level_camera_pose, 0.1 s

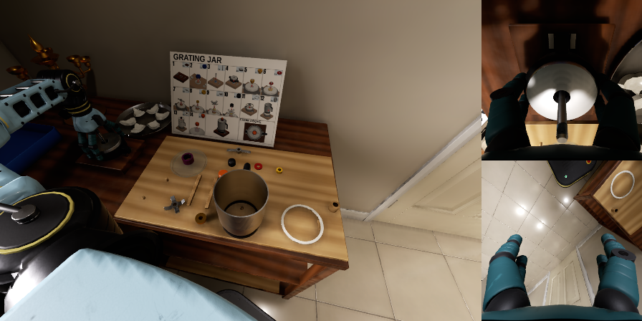R 421 146 23, 0 100 0, -48 0 88, 112, tips 19 -66 131, 19 66 131, -19 66 131, -19 -66 131. L -470 465 482, 1 100 0, 21 0 98, 99, tips 19 57 133, 19 -58 133, -19 -59 133, -19 59 133. Base. Head 33 49. Camera 527, 0 75 66, 100 0 0
R605537256500600500452500588112t500500500i500500500m500500500r500500500 L383616371501600500521500598099t500500500i500500500m500500500r500500500 B500500500 E500500

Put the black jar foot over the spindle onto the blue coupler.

L383616370501600500521500598084t499473502i503544500m503546500r503454500
